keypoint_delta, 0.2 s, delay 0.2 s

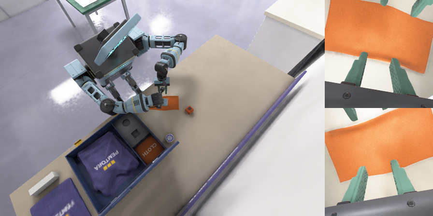R -74 975 523, 3 94 35, 99 1 -11, 41. L -59 974 624, -1 94 -35, -100 -1 1, 39. Base. Camera 1850, -6 89 45, 100 6 0

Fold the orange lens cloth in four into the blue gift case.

R508502499495500498496500504 L497503497497499502497499497 B500500500
